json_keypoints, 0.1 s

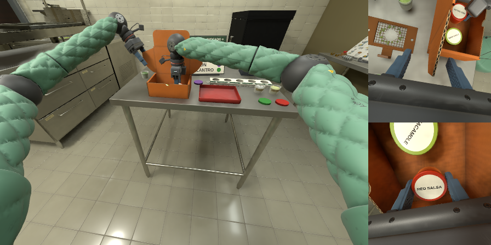R 837 133 32, 0 0 -100, 100 -1 0, 58. L 915 318 144, 0 -57 -82, -100 1 0, 69. Base. Camera 150 14 345, 77 9 -63, 12 -99 0
{"right": {"points": [836.8, 132.8, 152.0, 797.6, 133.1, 32.0, 875.8, 132.2, 32.0]}, "left": {"points": [915.1, 386.5, 242.0, 870.5, 318.2, 143.5, 959.1, 317.5, 143.7]}, "base": [0.0, 0.0, 0.000]}

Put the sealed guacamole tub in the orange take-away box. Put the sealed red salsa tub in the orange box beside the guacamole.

{"right": {"points": [837.0, 132.7, 140.6, 799.5, 133.0, 20.6, 874.5, 132.2, 20.6]}, "left": {"points": [914.9, 386.6, 242.2, 870.0, 318.3, 143.6, 959.1, 317.6, 143.9]}, "base": [-0.1, 0.2, 0.000]}
